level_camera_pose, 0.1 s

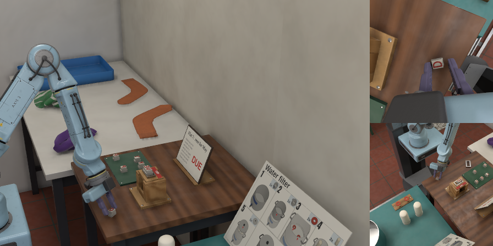R -247 966 1434, 40 88 -26, -54 0 -84, 30. Base. Camera 991, 0 42 91, 100 1 0
R438741609540588474446500416030 B500500500

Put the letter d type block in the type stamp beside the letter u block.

R438741608540588474447500415014
